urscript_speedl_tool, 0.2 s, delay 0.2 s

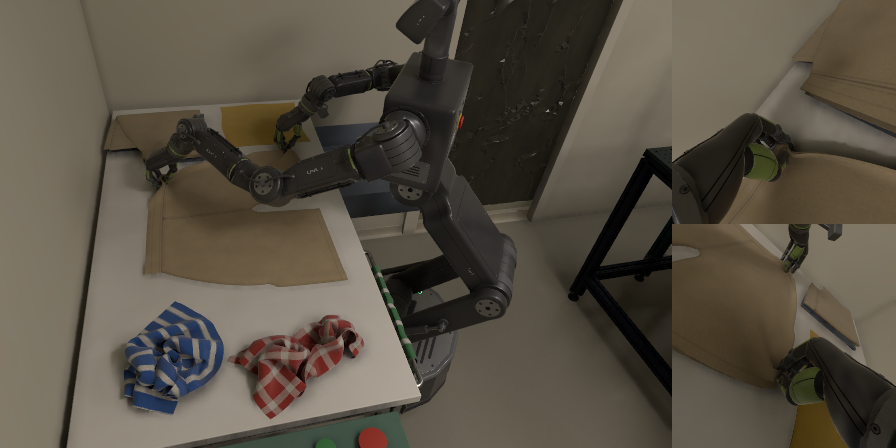R -94 943 1423, -1 100 -1, -97 -1 -23, 0, tips 18 50 119, 22 62 125, 3 58 124, -12 54 122, -28 57 110. L -438 944 1213, -1 100 0, 99 1 -10, 0, tips 15 -49 120, 26 -59 125, 3 -59 125, -13 -54 122, -28 -56 110. Base. Camera 1759, 4 66 75, 100 -6 0

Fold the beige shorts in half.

speedl(in_tool([0.036, -0.001, -0.117, -0.08, 0.02, 0.00]), a=5) # right
rq_move(255) # right
set_thumb([0.000, 0.000, 0.000]) # right
set_index([-0.004, -0.007, -0.003]) # right
set_middle([-0.001, -0.007, 0.001]) # right
set_ring([0.000, 0.000, 0.000]) # right
set_little([0.000, -0.005, 0.000]) # right
speedl(in_tool([-0.017, 0.004, -0.071, 0.01, 0.00, -0.03]), a=5) # left
rq_move(255) # left
set_thumb([0.000, 0.000, 0.000]) # left
set_index([0.000, 0.000, 0.000]) # left
set_middle([0.000, 0.007, 0.000]) # left
set_ring([0.000, 0.000, 0.000]) # left
set_little([0.000, 0.000, 0.000]) # left
set_base([0.000, 0.000, 0.00])
